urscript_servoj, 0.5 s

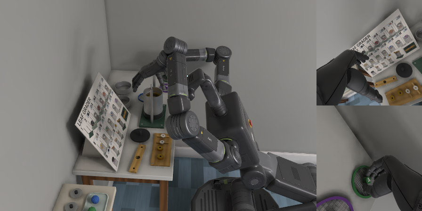R joints 55 107 -18 113 71 -98 82, 432 -570 19, -12 -4 -99, 32 -95 -1, 20, tips 15 29 124, 21 65 125, 4 64 125, -13 65 122, -28 68 110. L joints 168 20 -71 76 99 -115 61, 477 71 349, 0 0 -100, -100 0 0, 96, tips 15 12 123, 21 -106 124, 4 -106 125, -13 -107 122, -28 -104 102. Torso joints 30. Base. Camera 343 1272 1132, 7 -81 -59, -100 -8 0
servoj([0.9577, 1.8643, -0.3054, 1.9728, 1.2332, -1.7147, 1.4309]) # right
rq_move(201) # right
set_thumb([0.015, 0.029, 0.124]) # right
set_index([0.021, 0.065, 0.125]) # right
set_middle([0.004, 0.064, 0.125]) # right
set_ring([-0.013, 0.065, 0.122]) # right
set_little([-0.028, 0.068, 0.110]) # right
servoj([2.9356, 0.3427, -1.2472, 1.3338, 1.7194, -2.0151, 1.0642]) # left
rq_move(0) # left
set_thumb([0.015, 0.012, 0.123]) # left
set_index([0.021, -0.106, 0.124]) # left
set_middle([0.004, -0.106, 0.125]) # left
set_ring([-0.013, -0.107, 0.122]) # left
set_little([-0.028, -0.104, 0.102]) # left
set_torso([0.030])
set_base([0.000, 0.000, 0.0000])

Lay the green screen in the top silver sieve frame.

servoj([0.9659, 1.8667, -0.3221, 1.9775, 1.2302, -1.7058, 1.4372]) # right
rq_move(255) # right
set_thumb([0.016, 0.046, 0.119]) # right
set_index([0.021, 0.055, 0.123]) # right
set_middle([0.004, 0.059, 0.123]) # right
set_ring([-0.013, 0.058, 0.122]) # right
set_little([-0.028, 0.062, 0.110]) # right
servoj([2.9369, 0.3412, -1.2469, 1.3323, 1.7191, -2.0155, 1.0638]) # left
set_base([0.000, 0.000, 0.0002])
